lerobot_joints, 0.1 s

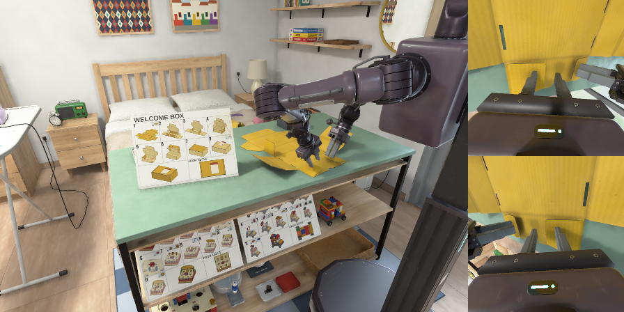R joints 74 47 -108 106 -40 0 142, 382 -66 36, -1 50 -87, 1 -87 -50, 36. L joints 73 45 -107 106 -40 -1 145, 379 49 37, 0 -50 -86, 2 -86 50, 36. Torso joints 762. Base. Camera -313 929 613, 75 -49 -45, -55 -83 -2
{"right_j1.pos": 74.1, "right_j2.pos": 47.1, "right_j3.pos": -107.7, "right_j4.pos": 106.4, "right_j5.pos": -40.4, "right_j6.pos": 0.1, "right_j7.pos": 142.3, "right_grip.pos": 33, "left_j1.pos": 72.9, "left_j2.pos": 45.1, "left_j3.pos": -106.6, "left_j4.pos": 106.4, "left_j5.pos": -40.3, "left_j6.pos": -1.4, "left_j7.pos": 145.3, "left_grip.pos": 33, "t1.pos": 761.7, "forward.pos": 0.0, "left.pos": 0.0, "turn_left.pos": 0.0}

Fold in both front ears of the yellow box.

{"right_j1.pos": 77.8, "right_j2.pos": 48.9, "right_j3.pos": -105.8, "right_j4.pos": 110.0, "right_j5.pos": -46.0, "right_j6.pos": 0.3, "right_j7.pos": 145.5, "right_grip.pos": 33, "left_j1.pos": 76.7, "left_j2.pos": 46.8, "left_j3.pos": -104.9, "left_j4.pos": 110.3, "left_j5.pos": -46.0, "left_j6.pos": -1.9, "left_j7.pos": 148.9, "left_grip.pos": 33, "t1.pos": 761.9, "forward.pos": -0.1, "left.pos": -0.1, "turn_left.pos": 0.0}
